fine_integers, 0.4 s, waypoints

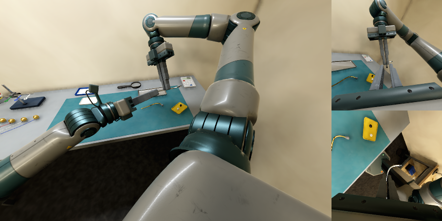R 333 -442 235, -51 37 -78, -83 2 56, 4. L 348 -365 245, -24 -97 -9, -79 14 60, 20. Camera 98 -72 529, 38 -59 -71, -84 -54 0
33254,-44246,23548,18580,-21294,-9745,417,34752,-36523,24485,14065,-9345,5194,1979

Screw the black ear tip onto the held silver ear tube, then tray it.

33251,-44222,23560,18577,-21297,-9754,34,34219,-38723,24323,14109,-9418,5218,1979
